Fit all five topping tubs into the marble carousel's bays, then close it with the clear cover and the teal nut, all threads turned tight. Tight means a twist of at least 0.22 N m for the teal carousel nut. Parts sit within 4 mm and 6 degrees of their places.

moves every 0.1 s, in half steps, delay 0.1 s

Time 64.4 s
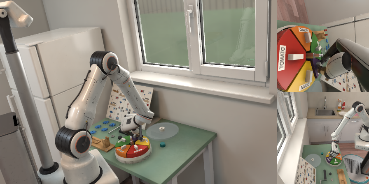C520 R461716631516579560406494533000t522550676i523579678m509564589r486560580l469560572e452575545

hold
hold
hold
Rt502511497i501490497
Rt500503499i500498499
R499496498t500499500i500501500
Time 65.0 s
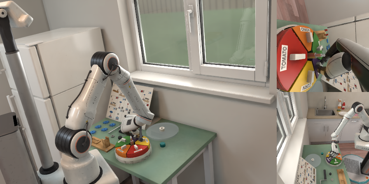C520 R461717631516579560406495533000t522550676i523579678m509564589r486560580l469560572e452576546

R499494498t500498500i500501500
R501486497t500498500i500501500
R502478499t500498500i500502500
R511468508500502500500t500494500i499509500m500500503r500499502l500499502
R524464521502506499500t500489500i498514500m500500506r500496505l501496504
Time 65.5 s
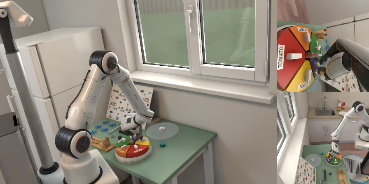C520 R462713632516578560406495533005t521547677i523582678m509564589r486560580l469560572e451574545

R550476540504508498500t500485500i498517500m500499506r500498508l500498506
R569492557504510498500t500483500i499517500m499498510l501497506
R577500564504512498500t500484500i500516500m499500506r500500504l501499507
R576500565505514497500t500491500m499502505r500500503l501499506
R576498565507514496500t500496500m500500503r500500503l501500503
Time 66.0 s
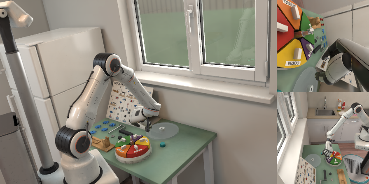C520 R479710646523577560409495542040t521524677i522608678m509563601r486557589l470555582e454578547

R576500565506512495500m500499504r500500503l500500502
R574510561506512495500r500500503
R570522558507512496500r500500503
R557538545505510497500
R538546530504508495500l501500500
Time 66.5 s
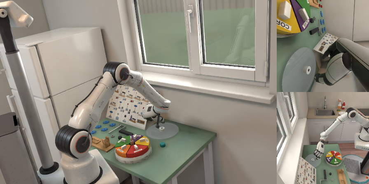C520 R500713664531574560414495551043t521522677i522611678m509562605r486557593l469555585e462591555

R522542516
R511530508
R505514502504502498500
hold
hold
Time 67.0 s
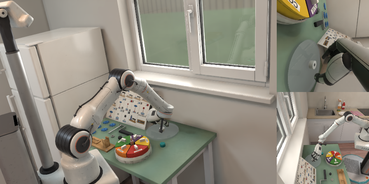C520 R504722668534572560416495554043t521522677i522611678m509562605r486557594l470555585e465601559

hold
R499514498t500504500i500497500
R499528498t500506500i500494500
R499532498t500506500
R499524498t500505500i500494500
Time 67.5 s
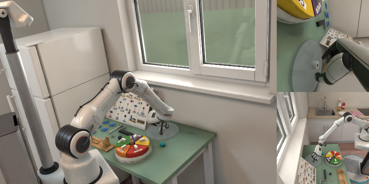C520 R504726668534572560416495554037t521527677i522607678m509562605r486557594l470555585e466603560

R498518496t500504500i500494500
R498510496t500504500i500494500
Rt500504500i499494500
Rt500505500i499494500
Rt500505500i499493500
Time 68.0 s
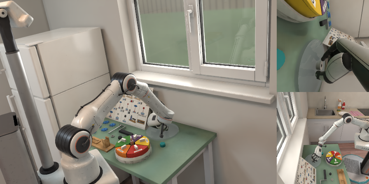C520 R504730668534572560416495554027t521533677i522599679m509562605r486557594l470555585e467607561

Rt500505500i500493500
Rt500505500i500492500
Rt500505500i500492500
Rt500501500i500496499
Rt501507498i502491497m500500499r500500499l500500499
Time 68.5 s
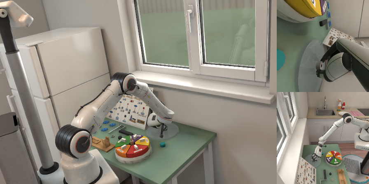C520 R504730668534572560416495553017t521538677i521591680m509562605r486557594l470555585e467606561

Rt501514496i502486495m500500495r500500496l501500496
Rt502518495i503483495
Ri502484495m500500495r500500496l501501496
Ri502483495m500500496r500500496l501501496
Rt501517496m500500496r500500496
Rm500500496r500501496l500501497
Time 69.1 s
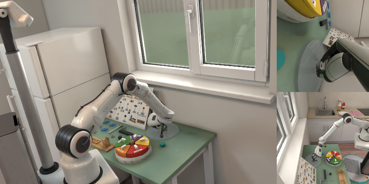C520 R504730668534572560416495553016t521539676i522589678m509563599r486557588l470556579e467607561

R499494498m500500496r499501496l500501497
R501484497m500500496r499501496l500501497
R499470498m500500496r499501496l500501497
R499450498m500500496
R495432496m500501497r500502498l500501498
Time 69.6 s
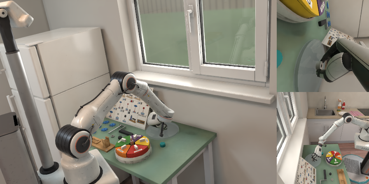C520 R504727668534572560416495554016t522539676i522589678m509563592r486558582l470558574e467604560

R486418482500498500500
R472416467498496501500
R462420456500494500500r499502499l500501500
R457426450500492500500
R451430444498492501500
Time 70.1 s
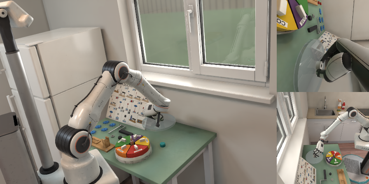C520 R499707662533572561414496551016t522539676i522589678m509564589r486560580l469559572e460587552

R449438443498492501500
R443456437498490501500
R438476431498488501500
R433490426498488501500
R431496425499488503500
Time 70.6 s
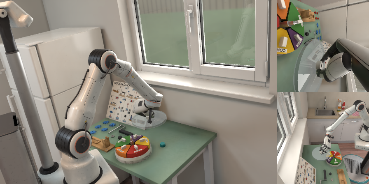C520 R484693646528572564410496544016t522539676i522589678m509564589r485561580l468560572e450571540

R432500424499488503500
R435500425500490500500
R435498425500490500500
R434502428498488501500
R448516441498490501500
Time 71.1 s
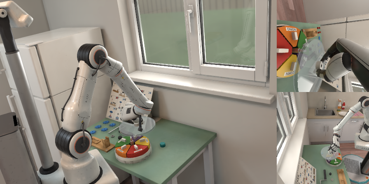C520 R465693626522571567407496535016t522539676i522589678m509564589r485561580l468560572e443562530

R463530458498494501500
R478534475498496501500
R489528488
R495516494
hold
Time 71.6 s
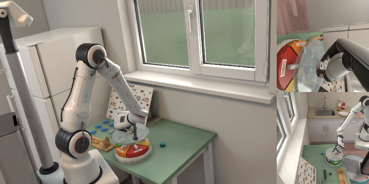C520 R456700616519572567405496531016t522539676i522589678m509564589r485561580l468560572e443562530

hold
R500498496
R500502496
R500506496
R500508496499500498500
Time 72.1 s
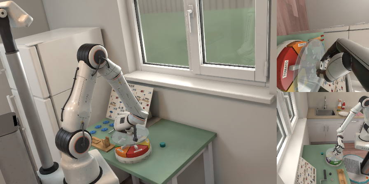C520 R456701616518572567405496530016t522539676i522589678m509564589r485561580l468560572e444562530

R500508496
R498510496
R499510498
R499508498
R498508496
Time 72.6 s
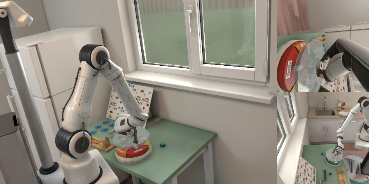C520 R456705615519572567405497530016t522539676i522589678m509564589r485561580l468560572e445564532

R498508496
R501508497
R501508497
R501510497
R499508498
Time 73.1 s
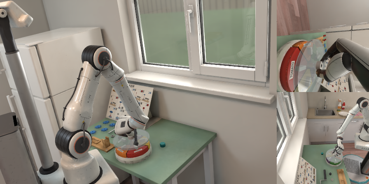C520 R456708615519572567405497530016t522539676i522589678m509564589r485561580l468560572e447566534

R498508496
R498508496
R501508497
R499506498
R499502498
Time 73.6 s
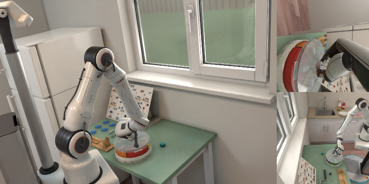C520 R456711615519572567405497530016t522539676i522589678m509564589r485561580l468560572e449567536

hold
hold
Rt500510498i502490498
Rt500502500i500498500
R501496497t500499500i500501500
R499494498t500499500
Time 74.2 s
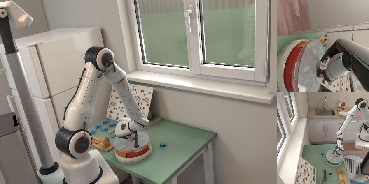C520 R456711615519572567405497530018t521538677i522590679m509564589r485561580l468560572e449568536

R499488498t500498499i500502499
R501476497t500498500i500502500
R506454499498502501500t500493500i500510500m500498504r500498503l501498503
R513438503495502503500t500489500i500514500m500497506r501496505l500498504
R531450509487504505500t500486500i500516500m500499510r500497509l501497508
